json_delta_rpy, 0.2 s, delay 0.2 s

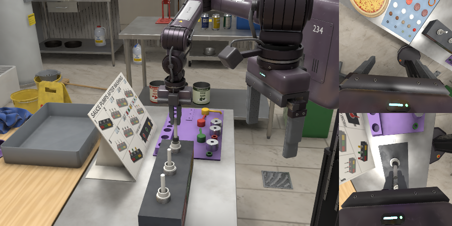R 438 -243 1030, 0 0 -100, -90 44 0, 10. L 456 344 1297, 0 0 -100, 0 -100 0, 110. Base. Camera 774 817 1601, -26 -86 -44, -96 29 -2

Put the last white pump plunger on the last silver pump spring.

{"right": {"position": {"x": 0.0, "y": -0.2, "z": -16.1}, "grip": 0.00}}
